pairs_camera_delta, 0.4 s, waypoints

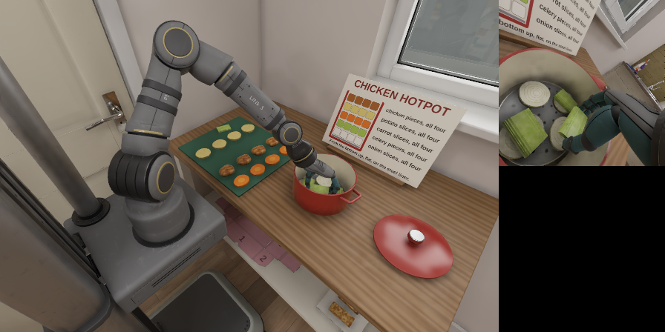R 206 65 748, 4 74 67, 95 18 -26, 51, tips 12 7 105, 18 71 106, 3 71 106. Base. Camera 625, -4 -74 -67

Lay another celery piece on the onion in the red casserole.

position x=-1 y=+30 z=+20 rotation rx=+0.1 ry=+0.0 rz=+0.0 grip=-15 thumb thumb_x=+0 thumb_y=+6 thumb_z=+0 index index_x=+0 index_y=-3 index_z=+0 middle middle_x=+0 middle_y=-3 middle_z=-1 | base forward=+0 left=+0 turn_left=+0.0
